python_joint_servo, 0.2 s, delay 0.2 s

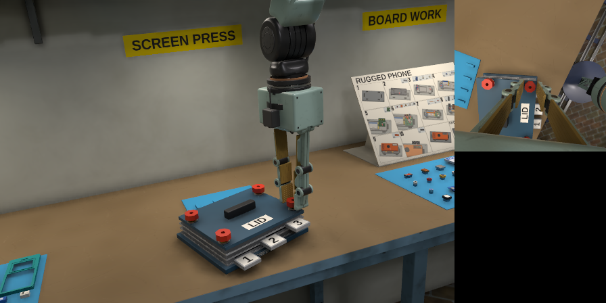R joints 87 28 120 0 32 80, 65 -627 894, 0 0 -100, -22 97 0, 37. Torso joints 27. Base. Camera 442 106 1277, -29 -91 -31, -94 33 -9
arm.servo_j([1.514, 0.486, 2.102, 0.000, 0.555, 1.402])
arm.gripper.move(0.037)
torso.move(0.027)
base.move(0.000, 0.000, 0.000)

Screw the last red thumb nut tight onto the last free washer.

arm.servo_j([1.514, 0.486, 2.103, -0.003, 0.554, 0.740])
